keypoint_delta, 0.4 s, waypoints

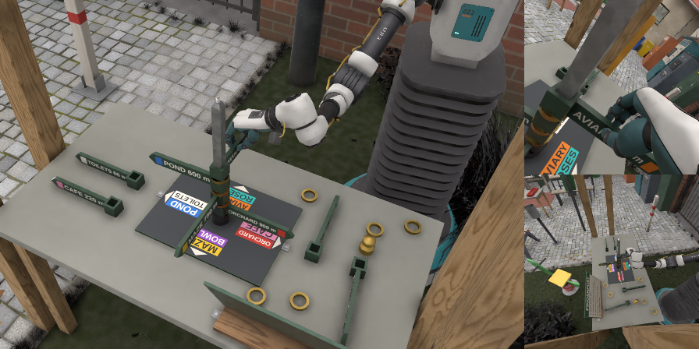R -22 959 995, -24 97 7, -90 -25 35, 7, tips 19 43 122, 23 66 125, 4 63 129, -10 40 66, -21 39 60. Base. Camera 1187, 3 73 68, 100 -4 0

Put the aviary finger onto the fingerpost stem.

R502482498533509488468490513t498477502i501520500m501518496r500500500l500500500 B500500500
